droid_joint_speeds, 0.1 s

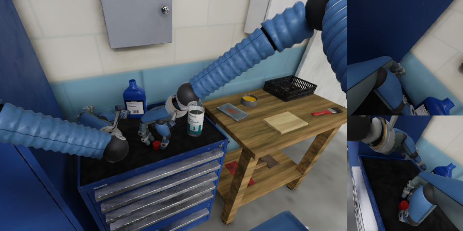R joints 121 34 32 108 -116 -16 57, 681 -197 989, -1 0 -100, 82 58 -1, 48, tips 27 39 197, 42 114 200, 11 113 199, -19 65 105. L joints 100 4 49 96 22 86 30, 840 -26 1104, 84 -45 -30, -47 -88 0, 143, tips 27 10 198, 41 -159 200, 11 -159 200, -19 -65 107. Torso joints 384. Camera 104 -38 1564, 75 -32 -58, -39 -92 0

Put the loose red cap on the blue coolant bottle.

[0.01, -0.01, -0.01, 0.00, 0.01, 0.01, 0.00, 0.67, -0.001, -0.022, 0.000, 0.010, -0.008, 0.003, 0.000, 0.000, 0.000, 0.000, 0.000, 0.000, 0.00, 0.00, 0.00, 0.00, 0.00, 0.00, -0.01, 0.07, 0.000, 0.000, 0.000, 0.000, 0.000, 0.000, 0.000, 0.000, 0.000, 0.000, 0.000, 0.000, -0.003]
